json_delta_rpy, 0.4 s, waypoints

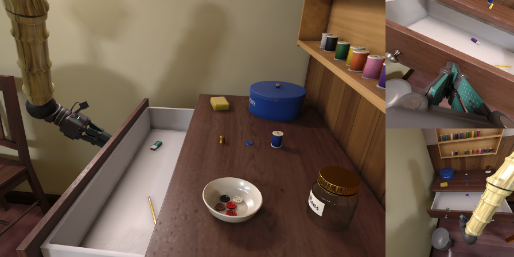R 689 -81 805, 66 -45 -60, -57 -82 -1, 0. Camera 437 -906 1260, 54 71 -45, 80 -61 0

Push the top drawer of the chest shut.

{"arm": {"position": {"x": 60.7, "y": -60.2, "z": -0.1}, "rotation": {"roll": -1.5, "pitch": -2.0, "yaw": -0.2}}}
